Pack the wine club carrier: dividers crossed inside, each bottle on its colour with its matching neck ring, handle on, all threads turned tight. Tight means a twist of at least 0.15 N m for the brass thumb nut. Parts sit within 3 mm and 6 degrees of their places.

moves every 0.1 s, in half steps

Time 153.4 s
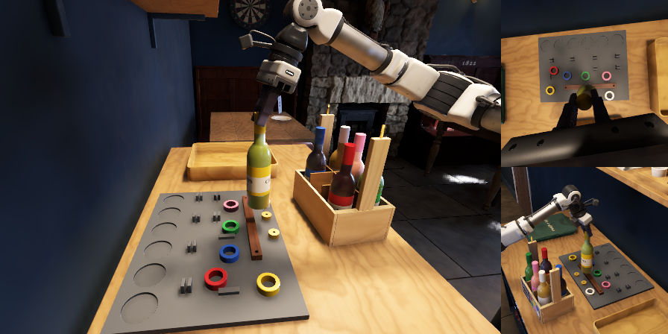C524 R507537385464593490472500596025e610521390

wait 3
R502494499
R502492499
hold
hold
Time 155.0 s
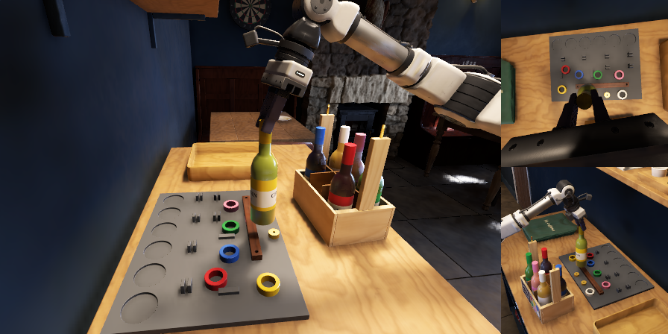C524 R509537368464593490472500596025e612521373

B501537500
B500534500
B500528500
B500521500
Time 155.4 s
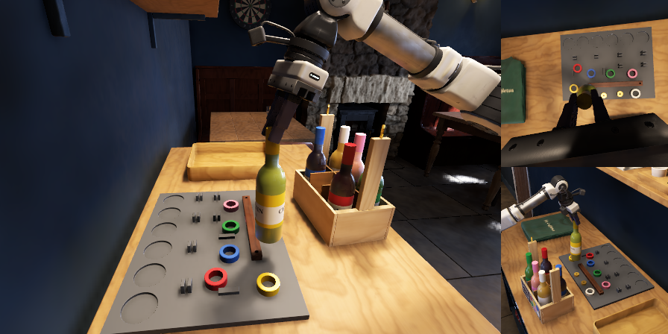C524 R512536353464593490472500596025e615521358

B501512500
hold
hold
hold
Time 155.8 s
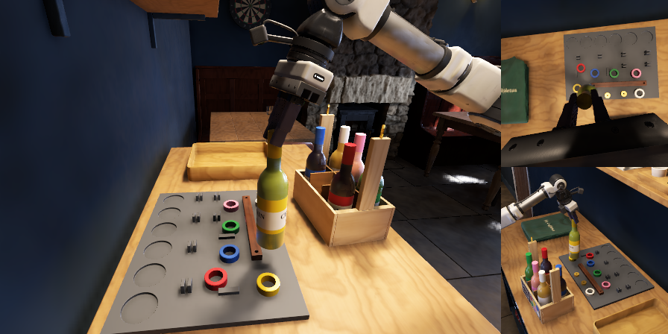C524 R512537350464593490472500596025e615521355

hold
hold
hold
hold
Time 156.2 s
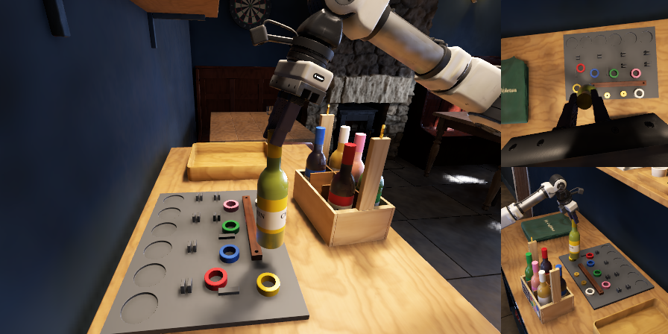C524 R512536350464593490472500596025e615521356

R510490516
R520484531
R532474554500502500500
R539466569
